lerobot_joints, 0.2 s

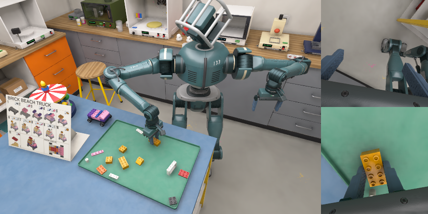R joints 101 62 -118 118 -94 71 1, 387 -270 23, 0 0 -100, 82 -57 0, 33. L joints 135 96 -120 144 -81 102 -130, 249 328 148, 0 1 -100, 0 -100 -1, 110. Torso joints 382. Base. Camera 1116 -137 906, -75 -9 -66, -8 100 -5
{"right_j1.pos": 100.8, "right_j2.pos": 61.6, "right_j3.pos": -118.0, "right_j4.pos": 118.0, "right_j5.pos": -94.0, "right_j6.pos": 71.4, "right_j7.pos": 0.7, "right_grip.pos": 30, "left_j1.pos": 134.6, "left_j2.pos": 96.1, "left_j3.pos": -119.7, "left_j4.pos": 144.1, "left_j5.pos": -80.9, "left_j6.pos": 102.2, "left_j7.pos": -129.9, "left_grip.pos": 100, "t1.pos": 382.4, "forward.pos": 0.0, "left.pos": 0.0, "turn_left.pos": 0.0}

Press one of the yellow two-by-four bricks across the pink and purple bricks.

{"right_j1.pos": 100.7, "right_j2.pos": 61.6, "right_j3.pos": -118.0, "right_j4.pos": 118.0, "right_j5.pos": -94.0, "right_j6.pos": 71.4, "right_j7.pos": 0.7, "right_grip.pos": 18, "left_j1.pos": 134.6, "left_j2.pos": 96.1, "left_j3.pos": -119.7, "left_j4.pos": 144.1, "left_j5.pos": -80.9, "left_j6.pos": 102.2, "left_j7.pos": -129.9, "left_grip.pos": 100, "t1.pos": 382.4, "forward.pos": 0.0, "left.pos": 0.0, "turn_left.pos": 0.0}
